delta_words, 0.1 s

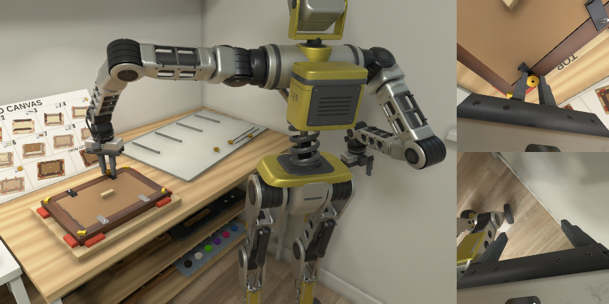R 535 652 1073, 20 98 3, 93 -20 31, 110. L -392 573 935, 0 100 0, -99 0 11, 22. Base. Camera 637, 2 46 89, 100 -4 0

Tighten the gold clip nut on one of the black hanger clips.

R right 0 L right 1 away 1 cw 29 close 22 B500500500
